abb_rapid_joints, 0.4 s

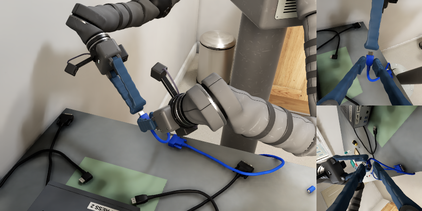R joints 52 -15 -44 58 109 -98 -116, 471 292 164, -37 75 -55, 9 -55 -83, 20. L joints 1 40 20 113 124 -115 -12, 449 339 145, 32 -66 -68, -90 -44 0, 18. Camera 561 919 664, -17 -76 -62, -98 22 0
T_ROB_R: MoveAbsJ [52.2,-14.7,-44.5,58.3,109.2,-97.6,-116.5], vmax, fine, tool0;
T_ROB_R: g_MoveTo 20.4;
T_ROB_L: MoveAbsJ [0.6,40.2,20.1,113.3,123.8,-115.0,-11.9], vmax, fine, tool0;
T_ROB_L: g_MoveTo 18.3;

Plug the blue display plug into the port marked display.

T_ROB_R: MoveAbsJ [54.7,-12.8,-48.5,58.9,112.4,-93.0,-70.5], vmax, fine, tool0;
T_ROB_L: MoveAbsJ [2.6,43.0,18.3,112.6,125.4,-115.4,-10.8], vmax, fine, tool0;
T_ROB_L: g_MoveTo 0.0;
